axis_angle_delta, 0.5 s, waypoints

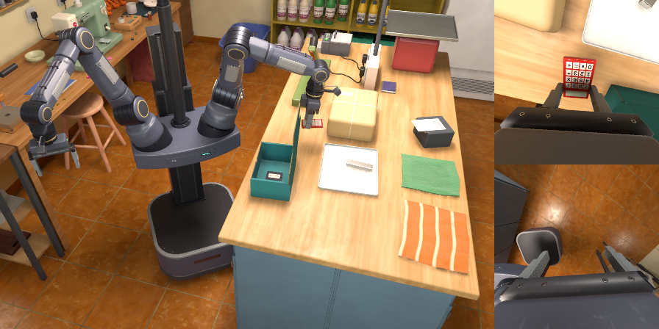R 327 -477 1005, 0 0 -100, 0 -100 0, 110. L 318 455 964, -4 -11 -99, 93 -38 1, 52. Base. Camera 1561 -210 1938, -72 24 -65, 33 95 -2

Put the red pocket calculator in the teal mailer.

right position: 0.0 0.0 0.0; rotation: 0.59 -0.80 0.13 0.1
left position: -2.2 -10.6 2.7; rotation: 0.55 -0.19 -0.81 3.7; gripper: 4.9
base: 0.0 0.0 0.0
